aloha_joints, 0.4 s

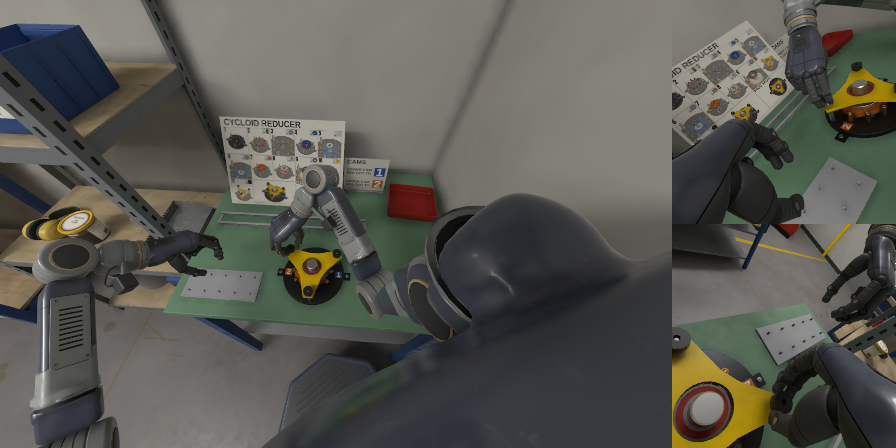R joints 13 24 -9 95 44 -109 -66, 441 -132 85, 0 0 -100, 17 99 0, 17, tips 14 31 124, 23 62 125, 6 63 125, -10 43 56, -22 42 51. L joints 29 42 -43 82 71 -87 -40, 495 64 130, -13 -22 -97, -36 92 -16, 36, tips 15 -21 124, 24 -72 125, 6 -73 125, -10 -41 66, -22 -38 59. Torso joints 631. Base. Head -36 53. Camera 94 -43 644, 49 -35 -80, -58 -81 0
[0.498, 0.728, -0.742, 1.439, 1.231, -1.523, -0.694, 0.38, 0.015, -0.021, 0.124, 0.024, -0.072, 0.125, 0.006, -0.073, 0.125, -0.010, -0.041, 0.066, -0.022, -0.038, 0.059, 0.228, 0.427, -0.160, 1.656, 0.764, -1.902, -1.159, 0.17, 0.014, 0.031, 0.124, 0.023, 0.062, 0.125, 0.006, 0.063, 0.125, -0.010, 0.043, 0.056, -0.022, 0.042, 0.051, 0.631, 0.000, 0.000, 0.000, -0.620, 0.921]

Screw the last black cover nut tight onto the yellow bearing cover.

[0.498, 0.728, -0.742, 1.440, 1.231, -1.524, -0.694, 0.37, 0.016, -0.021, 0.125, 0.024, -0.072, 0.125, 0.006, -0.073, 0.125, -0.010, -0.041, 0.066, -0.021, -0.038, 0.059, 0.230, 0.413, -0.162, 1.648, 0.756, -1.887, -1.176, 0.02, 0.015, 0.056, 0.115, 0.021, 0.049, 0.120, 0.005, 0.049, 0.119, -0.010, 0.042, 0.056, -0.021, 0.041, 0.051, 0.631, 0.000, 0.000, 0.000, -0.620, 0.921]
